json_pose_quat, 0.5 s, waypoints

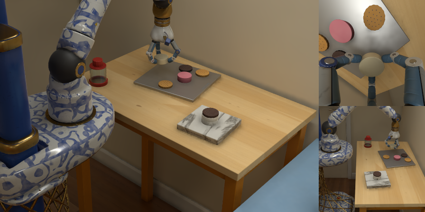R 567 68 73, 0 0 -100, -43 90 0, 50, tips 0 -34 137, 29 16 137, -29 16 138. Base. Camera -833 -1160 983, 64 57 -52, 67 -74 2
{"arm": {"position": [0.567, 0.068, 0.073], "rotation": [0.000, 0.222, -0.975, 0.000], "gripper": 0.050, "thumb": [0.000, -0.034, 0.137], "index": [0.029, 0.016, 0.137], "middle": [-0.029, 0.016, 0.138]}, "base": [0.000, 0.000, 0.000]}

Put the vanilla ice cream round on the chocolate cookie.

{"arm": {"position": [0.524, -0.032, 0.104], "rotation": [0.001, 0.183, -0.983, -0.001], "gripper": 0.036, "thumb": [0.000, -0.030, 0.136], "index": [0.024, 0.014, 0.135], "middle": [-0.024, 0.014, 0.136]}}
